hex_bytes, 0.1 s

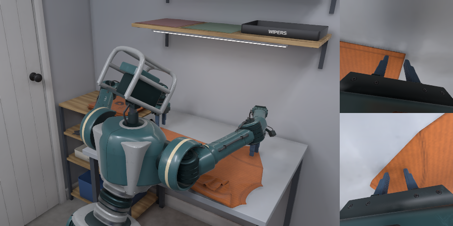R 427 773 1391, -1 100 -1, -63 -1 -77, 39. L -37 764 1682, -1 100 -1, 64 1 77, 42. Base. Camera 1601, 1 38 92, 100 -2 0

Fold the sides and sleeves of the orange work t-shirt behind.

800800800800800800A4B800800800800800800A42800800800
